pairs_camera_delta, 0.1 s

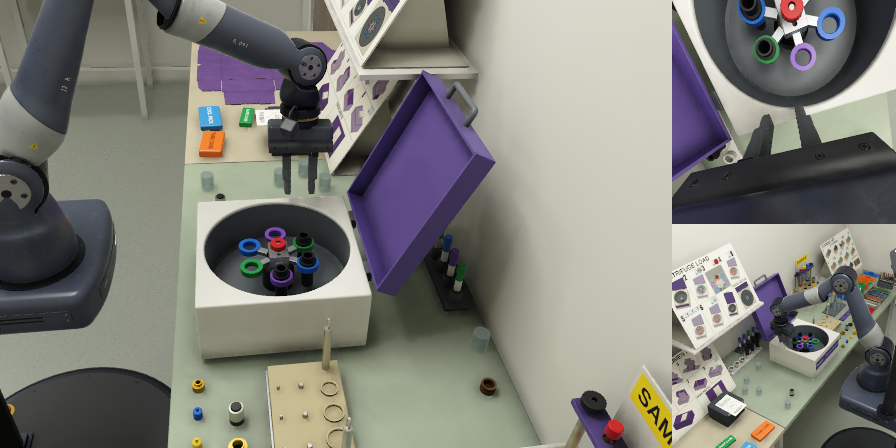R -66 -68 1122, -4 89 46, -99 3 -13, 32. Base. Camera 792, 6 -79 -61

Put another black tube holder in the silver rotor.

position x=+24 y=-9 z=+23 rotation rx=-6.6 ry=-8.3 rz=-8.7 | base forward=+0 left=+0 turn_left=+0.0
